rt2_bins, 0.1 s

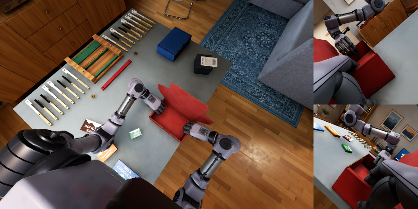R 355 -95 815, -2 28 -96, -7 96 28, 26, tips 15 27 125, 22 67 125, 5 67 125, -13 68 121, -33 69 109. L 374 143 782, 2 -25 -97, 11 96 -25, 36, tips 15 -22 125, 23 -73 125, 5 -73 125, -13 -73 122, -34 -74 110. Base. Camera 204 28 1523, 26 17 -95, 55 -84 0

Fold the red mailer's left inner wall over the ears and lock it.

0 128 128 136 132 128 119 187 128 128 128 128 128 128 128 128 128 128 128 128 128 128 128 128 128 139 128 133 132 123 128 126 128 128 128 128 128 128 128 128 128 128 128 128 128 128 128 128
